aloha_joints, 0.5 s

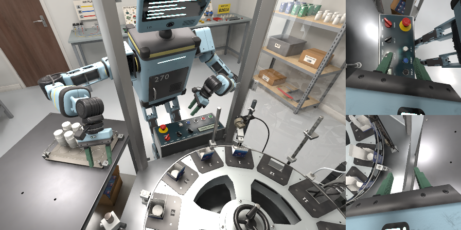R joints 100 83 -76 112 -111 75 49, 491 -490 351, 48 -16 -86, -31 -95 0, 56. L joints 53 35 -50 134 -105 89 -32, 278 55 232, -19 -52 -83, -94 35 -1, 56. Torso joints 466. Base. Camera 957 -418 904, -68 34 -65, 47 88 -2
[0.923, 0.619, -0.881, 2.340, -1.835, 1.554, -0.554, 0.51, 1.741, 1.454, -1.319, 1.963, -1.946, 1.308, 0.859, 0.51, 0.466, 0.000, 0.000, 0.000]

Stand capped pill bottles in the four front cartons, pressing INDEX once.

[0.924, 0.618, -0.881, 2.341, -1.836, 1.555, -0.552, 0.51, 1.740, 1.486, -1.311, 1.978, -1.922, 1.308, 0.832, 0.51, 0.466, 0.000, 0.000, 0.000]
